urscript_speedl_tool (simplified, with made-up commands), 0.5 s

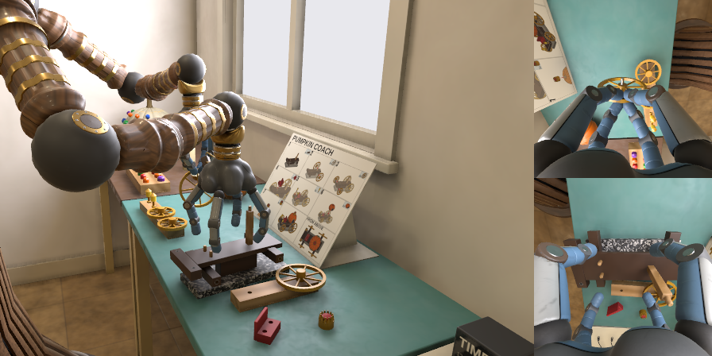R -81 424 961, 0 100 0, 98 0 -21, 127, tips 0 -73 179, 74 0 179, 0 73 179, -73 0 179. L -192 355 1253, 6 100 -8, -41 -4 -91, 9, tips 0 14 177, 13 2 177, -2 -14 178, -14 -2 177. Base. Camera 546, 1 29 96, 100 -3 0

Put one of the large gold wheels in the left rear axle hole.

right: speedl(in_tool([0.000, 0.000, 0.000, 0.00, 0.00, 0.00]), a=5)
right: rq_move(89)
right: set_thumb([0.000, 0.000, 0.000])
right: set_index([0.000, 0.000, 0.000])
right: set_middle([0.000, 0.000, 0.000])
right: set_ring([0.000, 0.000, 0.000])
left: speedl(in_tool([-0.055, -0.028, 0.005, 0.01, -0.02, -0.38]), a=5)
left: rq_move(255)
left: set_thumb([0.000, 0.000, 0.000])
left: set_index([0.000, -0.002, 0.001])
left: set_middle([0.002, 0.000, 0.000])
left: set_ring([0.001, 0.002, 0.000])
set_base([0.000, 0.000, 0.000])
